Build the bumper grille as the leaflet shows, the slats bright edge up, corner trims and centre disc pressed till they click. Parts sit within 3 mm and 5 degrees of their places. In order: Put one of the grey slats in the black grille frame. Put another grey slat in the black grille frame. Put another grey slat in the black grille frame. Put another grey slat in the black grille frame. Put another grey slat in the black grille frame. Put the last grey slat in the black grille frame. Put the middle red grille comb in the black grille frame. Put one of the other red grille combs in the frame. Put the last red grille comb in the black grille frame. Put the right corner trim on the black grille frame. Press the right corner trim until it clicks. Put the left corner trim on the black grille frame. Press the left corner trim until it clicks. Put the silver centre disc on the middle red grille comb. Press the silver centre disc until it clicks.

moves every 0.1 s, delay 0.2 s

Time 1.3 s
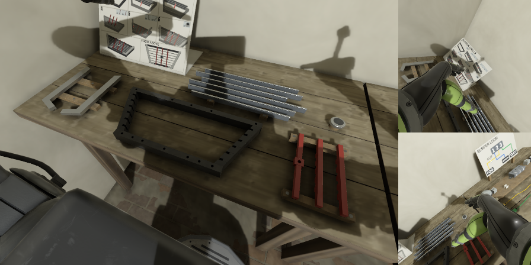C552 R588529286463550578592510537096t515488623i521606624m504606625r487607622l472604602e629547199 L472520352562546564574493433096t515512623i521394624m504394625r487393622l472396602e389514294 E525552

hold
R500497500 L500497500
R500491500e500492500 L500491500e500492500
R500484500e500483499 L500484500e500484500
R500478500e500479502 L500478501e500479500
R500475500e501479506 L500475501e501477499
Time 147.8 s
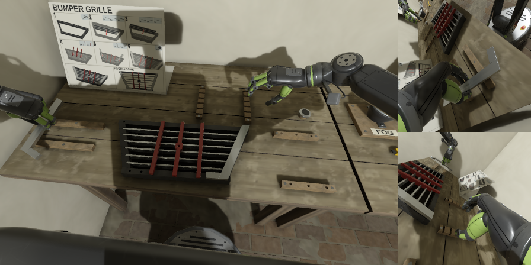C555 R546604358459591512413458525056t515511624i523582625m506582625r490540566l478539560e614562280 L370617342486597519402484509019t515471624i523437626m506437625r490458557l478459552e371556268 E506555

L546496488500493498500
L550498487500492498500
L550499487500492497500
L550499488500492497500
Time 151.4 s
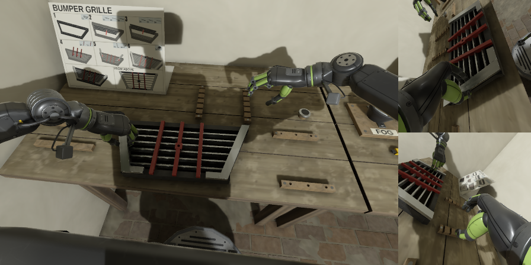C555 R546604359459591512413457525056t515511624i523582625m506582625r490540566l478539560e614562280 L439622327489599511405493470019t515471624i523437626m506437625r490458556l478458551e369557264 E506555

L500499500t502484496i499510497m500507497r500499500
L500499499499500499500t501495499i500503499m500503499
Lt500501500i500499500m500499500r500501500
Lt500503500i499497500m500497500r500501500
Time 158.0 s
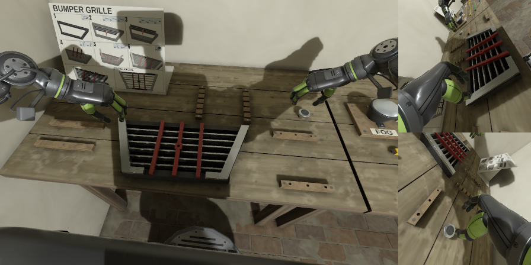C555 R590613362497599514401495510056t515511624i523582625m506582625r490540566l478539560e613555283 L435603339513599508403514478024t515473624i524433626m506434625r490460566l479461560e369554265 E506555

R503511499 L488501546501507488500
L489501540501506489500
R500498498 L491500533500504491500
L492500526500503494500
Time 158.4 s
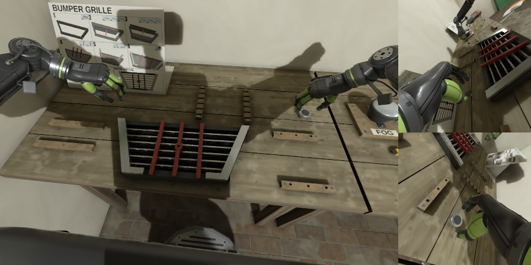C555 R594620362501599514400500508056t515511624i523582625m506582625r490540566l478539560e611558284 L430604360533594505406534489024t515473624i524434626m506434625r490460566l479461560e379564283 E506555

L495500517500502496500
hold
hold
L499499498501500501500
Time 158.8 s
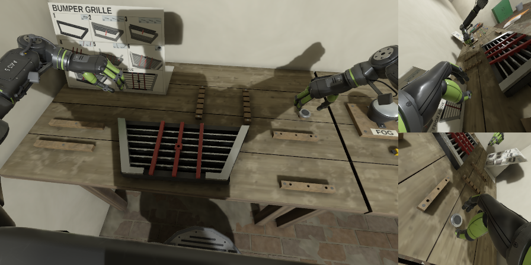C555 R594619362501599514400500508056t515511624i523582625m506582625r490540566l478539560e611558284 L428605370543590502410543493024t515473624i524434626m506434625r490460566l479461560e392567297 E506555

hold
hold
hold
hold
R499499499
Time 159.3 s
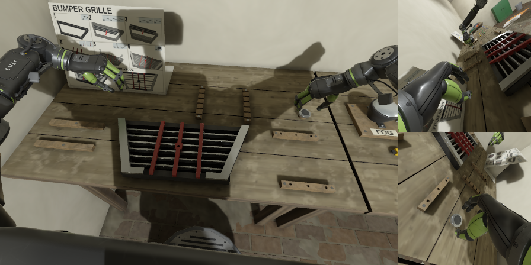C555 R594619362501599514400500508056t515511624i523582625m506582625r490540566l478539560e611558284 L427605370542591503410542494024t515473624i524434626m506434625r490460566l479461560e392567298 E506555

hold
hold
R499499498
hold
R500500499
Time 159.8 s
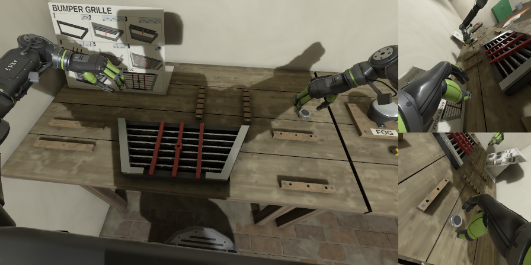C555 R594619362501599514400500508056t515511624i523582625m506582625r490540566l478539560e611558284 L427605370542591503410542494024t515473624i524434626m506434625r490460566l479461560e392567298 E506555

R500504499
R499509499
R499511499
R500511498
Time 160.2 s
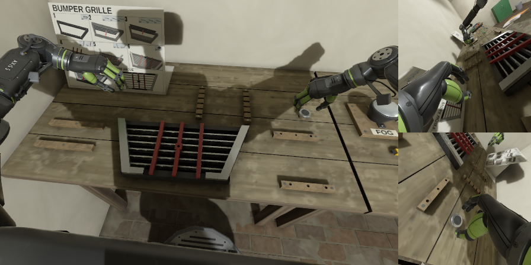C555 R594620362501599514400500508056t515511624i523582625m506582625r490540566l478539560e611558284 L427605370542591503410542494024t515473624i524434626m506434625r490460566l479461560e392567298 E506555

R500510498
R500509499
R500505499
hold
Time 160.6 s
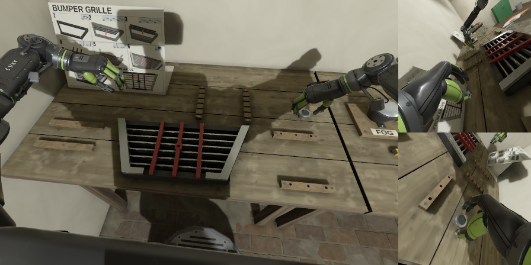C555 R594626362501599514400499508056t515511624i523582625m506582625r490540566l478539560e610561285 L427605370542591503410542494024t515473624i524434626m506434625r490460566l479461560e392567297 E506555

hold
Rt500506500i500495500m500495500
hold
Ri500495500m500495500
Rt500504500i500495500m500495500
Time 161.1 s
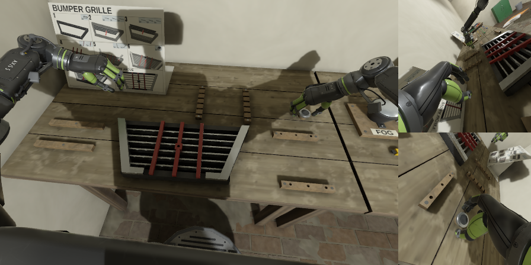C555 R594627362501599514400499508054t515512624i523581625m506581625r490540566l478539560e609562285 L427605370542591503410542494024t515473624i524434626m506434625r490460566l479461560e392567297 E506555

Rt500504500m500495500
Ri500496500m500495500
Rt500504500i500496500m500495500
Rt500499500i500496500m501500500
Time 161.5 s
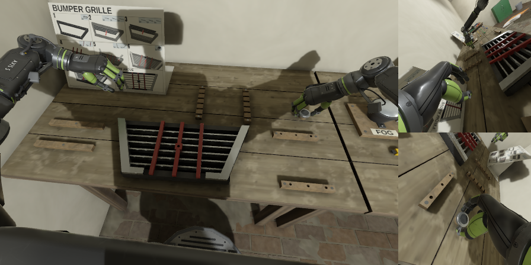C555 R594627362501599514400500508041t515519624i523574625m506574625r490540566l478539560e609562285 L427605370542591503410542494024t515473624i524434626m506434625r490460566l479461560e392567297 E506555

Ri500499500m500501500
Rt501508499i500498500m500496499l501500499
Rt501518497i499495499m499492498r500500497l501500497
Rt501513498i499496499m500494498
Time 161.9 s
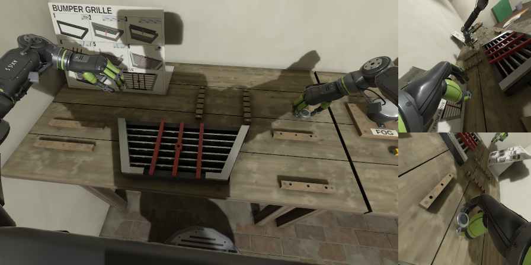C555 R594627362501599514400499508039t515518624i524571625m507573625r490540566l478539560e609562285 L427605370542591503410542494024t515473624i524434626m506434625r490460566l479461560e392567297 E506555

Rt501513498i499494499m500493498r500500497l501500497
Rt501514497i500493499m500492498r500500497l501501497
hold
Rr500500497l500500498
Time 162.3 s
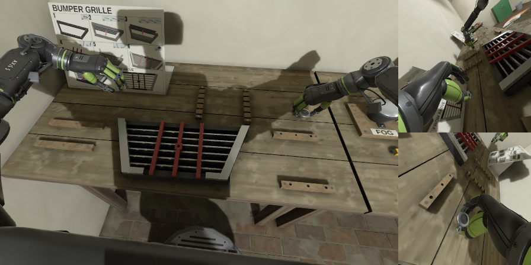C555 R594627362501599514400500508036t515521624i523572625m506572625r490540563l479539557e609562285 L427605370542591503410542494024t515473624i524434626m506434625r490460566l479461560e392567297 E506555

Rt500514497r500501497l500500498
R500494498
R500485499
R500475499r500501498l500501498
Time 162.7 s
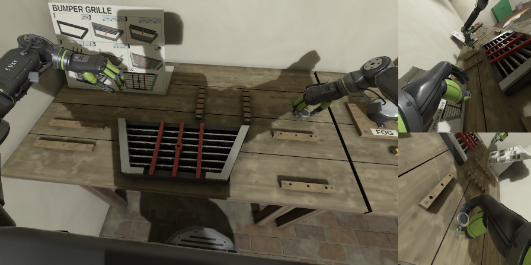C555 R594627362501599514400500508036t515521624i524571625m506572625r490540559l479540553e609562285 L427605370542591503410542494024t515473624i524434626m506434625r490460566l479461560e392567297 E506555

R499470498
R497468498e504483499
R493469497t501514497r500501499l500501499
R482476493
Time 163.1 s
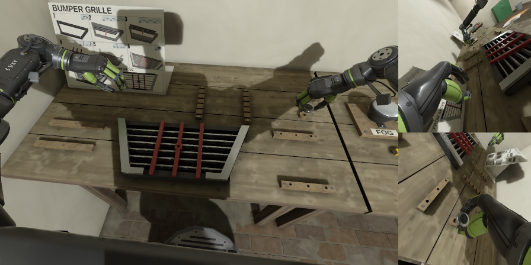C555 R594618362501599514400500508036t515521624i524571625m506572625r490541557l478540552e611558283 L427605370542591503410542494024t515473624i524434626m506434625r490460566l479461560e392567297 E506555

R467488487
R456495483
R450498482e506497492
R448499482500499501500t501515497r499501500e502496497
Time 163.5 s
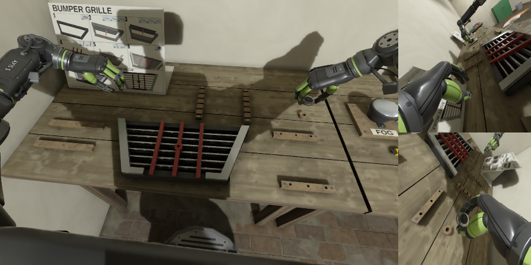C555 R585608359501599514400500508035t515521624i524571625m506572625r490542556l478541551e615552280 L427605370542591503410542494024t515473624i524434626m506434625r490460566l479461560e392567297 E506555

R448499482t502517496i498492498m500491497e499495502
R449499482t502519495i498491497m500489496
R449500481t502520495i498490497
R448498481
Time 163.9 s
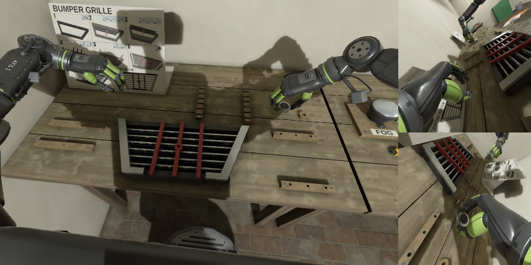C555 R563608351501599514400500508035t515521624i524571625m506572625r490543556l478541551e617550278 L427604370542591503410542494024t515473624i524434626m506434625r490460566l479461560e392566298 E506555

R449499481500499501500t501514497i499494499m500493498
R449499481e486495516
R449499481e483492519 L501499499
R449498482t500515497e480492520
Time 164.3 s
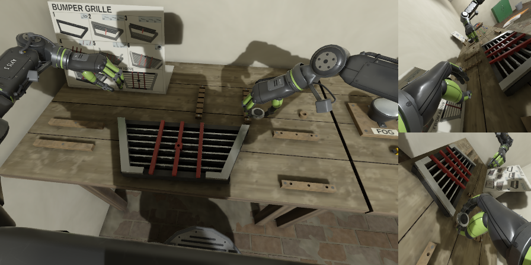C555 R540607343501599514400500507035t515521624i523571625m507571625r490543556l478541551e614549282 L427604370542591503410542494024t515473624i524434626m506434625r490460566l479461560e392566298 E506555

R449499481t500514497e476494522
R449498481e472492523
R450499481501499501500i500494499e468491523
R450499481e466494522
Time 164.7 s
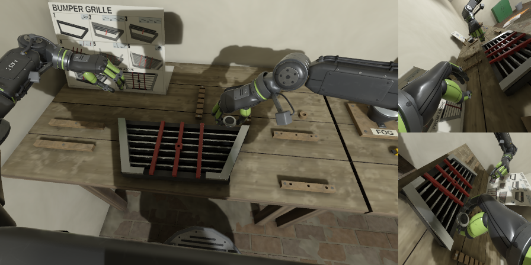C555 R518608334501599513400500507036t515521624i523571625m507572625r490543556l478541551e605546291 L428605370542591503410542494024t515473624i524434626m506434625r490460566l479461560e393567298 E506555

R449498481e464497521
R452500482500500501500e463498519
R458506483e463499516
R470511488t501515497i499493499m499492498e473506511
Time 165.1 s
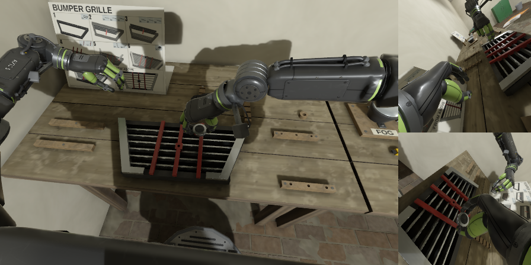C555 R492608325500599514400499505036t515521624i524571625m507572625r490543556l478541551e586542302 L428605371542591503410542494024t515473624i524434626m506434625r490460566l479461560e393566298 E506555

R485515493e485511506
R496514497t501516496
Rm500491497
hold
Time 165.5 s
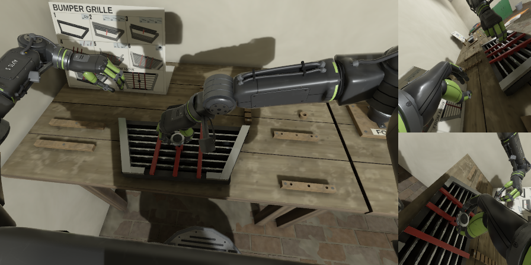C555 R482613321500599513400499506035t515521624i524571625m506572625r490543556l478541551e579544305 L428605371542591503410542494024t515473624i524434626m506434625r490460566l479461560e393566298 E506555

hold
hold
hold
hold
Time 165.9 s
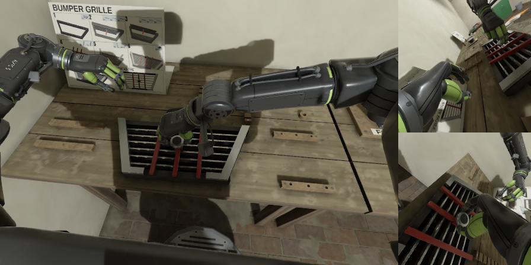C555 R481615321500599513400499506035t515521624i524571625m506572625r490543556l478541551e578545305 L428605371542591503410542494024t515473624i524434626m506434625r490460566l479461560e393566298 E506555

R502499499
hold
hold
hold
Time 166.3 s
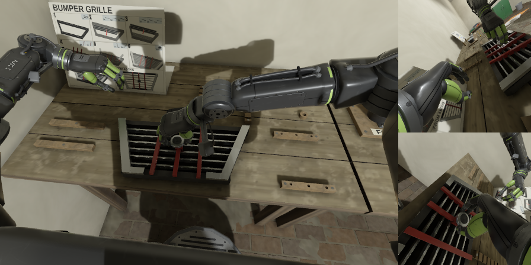C555 R481615321500599514400499506035t515521624i524571625m506572625r490543556l478541551e578545305 L428605371542591503410542494024t515473624i524434626m506434625r490460566l479461560e393566298 E506555

R501500498
R502502499499500501500
R503504499498500502500
R503505500
R502505499499500501500
R501504498
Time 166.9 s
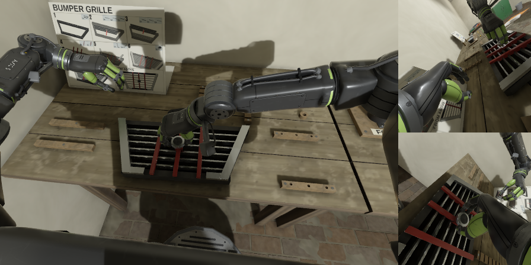C555 R482616321498599512400497506035t515521624i524571625m506572625r490543556l478541551e579547305 L428605371542591503410542494024t515473624i524434626m506434625r490460566l479461560e393566298 E506555

R500504499
R500504499
R501502498
hold
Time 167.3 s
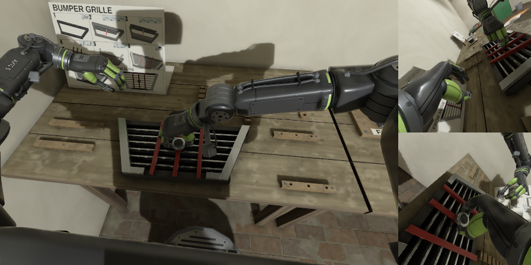C555 R482618322497599511400497506035t515521624i524571625m506572625r490543556l478541551e579549305 L428605371542591503410542494024t515473624i524434626m506434625r490460566l479461560e393566298 E506555

hold
Rt500515497i499492498
hold
R501500499
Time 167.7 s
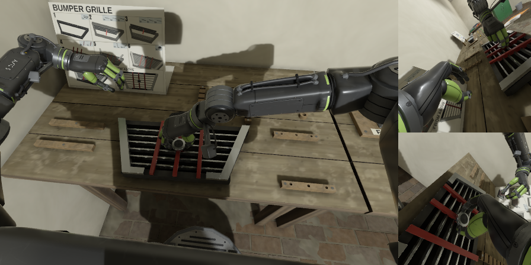C555 R482619321497599511400497506035t515521624i524571625m506572625r490543556l478541551e579549305 L428605371542591503410542494024t515473624i524434626m506434625r490460566l479461560e393566298 E506555

Rt501513498i499494499m500493498
R500500499t500505499i500498499m500498499
Rt500499500i500501500m500501500
Rt500497500i500503500m500503500
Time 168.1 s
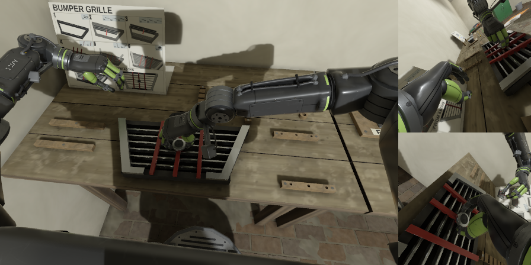C555 R482619321497599511400497506036t515520624i524571625m506571625r490543556l478541551e579549305 L428605371542591503410542494024t515473624i524434626m506434625r490460566l479461560e393566298 E506555

Rt500496500i500505500m500505500
Rt501494500i500507500m500507500r500498504l500499501
Rt501496500m500505500r500499504l501498505
Rt500498500m500502500r501497504l500499504
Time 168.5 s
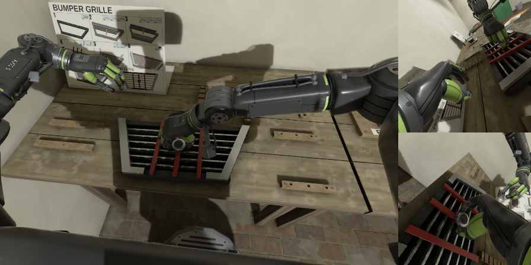C555 R482620321497599511400497506044t514517624i524575625m506576625r490543556l478541551e579549305 L428605371542591503410542494024t515473624i524434626m506434625r490460566l479461560e393566298 E506555

Rr500499505l500500504
R501495499r500499505l501499504
R501491499t500501500r500501503l501499504
R501489499500500499500r500500502
